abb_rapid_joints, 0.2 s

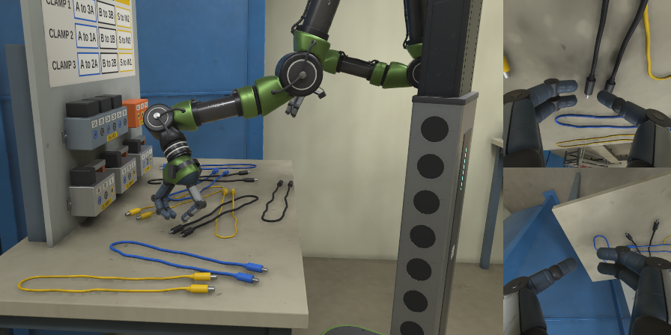R joints -17 -19 122 -39 -81 -86, 432 -184 192, 36 13 -92, -34 94 0, 26, tips 0 -22 129, 12 21 131, -12 21 131. L joints 37 11 66 -30 -106 -29, 353 523 27, -1 20 -98, -100 -8 0, 25, tips 0 22 129, 12 -21 130, -12 -20 130. Torso joints 830. Base. Camera -321 1254 405, 52 -82 -25, -84 -54 1
T_ROB_R: MoveAbsJ [-16.6,-18.8,122.4,-39.2,-80.9,-86.5], vmax, fine, tool0;
T_ROB_R: g_MoveTo 25.8;
T_ROB_R: Set_thumb [0.0,-22.2,129.2];
T_ROB_R: Set_index [11.5,20.7,130.6];
T_ROB_R: Set_middle [-11.5,20.7,130.6];
T_ROB_L: MoveAbsJ [37.4,11.1,65.5,-29.6,-105.7,-29.4], vmax, fine, tool0;
T_ROB_L: g_MoveTo 25.2;
T_ROB_L: Set_thumb [0.0,21.8,129.0];
T_ROB_L: Set_index [11.5,-20.6,130.4];
T_ROB_L: Set_middle [-11.5,-20.3,130.4];
Set_torso [830.3];
Set_base [0.0,0.0,0.0];

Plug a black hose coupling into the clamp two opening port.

T_ROB_R: g_MoveTo 26.3;
T_ROB_R: Set_thumb [0.0,-22.4,129.3];
T_ROB_R: Set_index [11.5,21.4,130.7];
T_ROB_R: Set_middle [-11.5,21.4,130.7];
T_ROB_L: MoveAbsJ [37.3,11.6,62.8,-30.3,-102.0,-30.5], vmax, fine, tool0;
T_ROB_L: g_MoveTo 25.3;
T_ROB_L: Set_thumb [0.0,21.8,129.1];
T_ROB_L: Set_index [11.5,-20.7,130.3];
T_ROB_L: Set_middle [-11.5,-20.0,130.1];
